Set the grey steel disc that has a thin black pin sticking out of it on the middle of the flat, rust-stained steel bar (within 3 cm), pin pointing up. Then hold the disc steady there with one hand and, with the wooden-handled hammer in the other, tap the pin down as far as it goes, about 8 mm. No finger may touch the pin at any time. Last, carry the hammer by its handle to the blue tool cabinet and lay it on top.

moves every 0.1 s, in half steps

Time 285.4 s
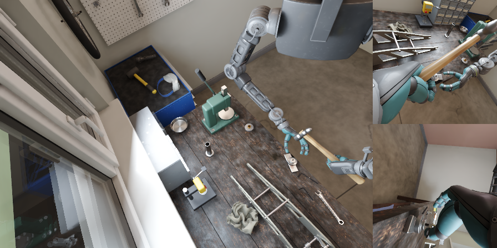C557 R587797372482548414596490475065t517516625i521587625m504606626r487607621e520740485 L612753347515562577589458517000t507434607i513469593m505449567r490463561e696706370

L551676503490482448500r499497498e476526504
L583828524476462411500r499498496e453560521
L562804531466462427500r500499495e442570527
L511572508489492486500
L475348480517520534500r501500496
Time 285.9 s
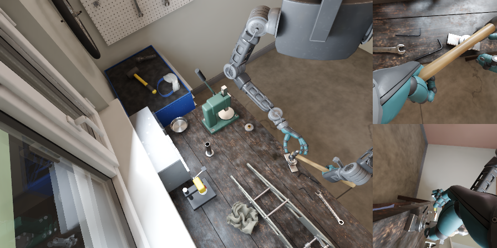C557 R587797373482549414596491475065t517516625i521587625m504606626r487607621e520740485 L623799350528562574559428538000t507434607i513469593m505448568r490463560e688715373

L450318465518522538500r501499495
L431422482509508520500r502498495
L407510500503498503500
L393524497499494499500
L421512492r500499494
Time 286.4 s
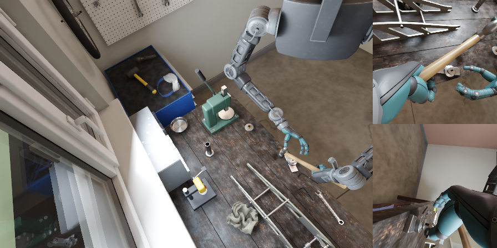C557 R587797373482548414596490475065t517516625i521587625m504606626r487607621e520740485 L602785346525560576567432532000t507434607i513469593m505449567r491464560e678713368

hold
hold
hold
L513500501500498503500
L531504503497498500500
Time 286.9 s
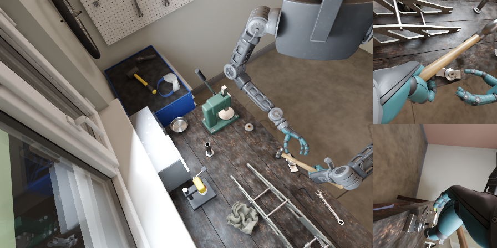C557 R587797373483549414596490475065t517516625i521587625m504606626r487607621e520740485 L603786347525561575565432533000t507434607i513469593m505449567r491464560e676713368

L562508506496498496500e555488504
L582510508496498496500
L585514508496498496500
L574518508497498494500
L545522506
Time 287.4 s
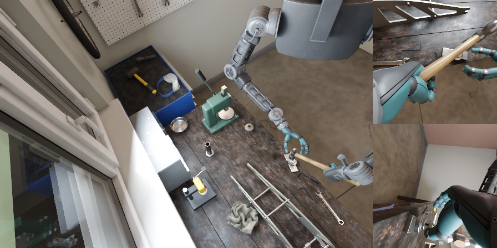C557 R587797373483549414596490475065t517516625i521587625m504606626r487607621e520740485 L622790349529562573559429537000t507434607i513469593m505449567r491464560e690711370

L523526503
L506522500
L500514500500500503500
L499506499
hold
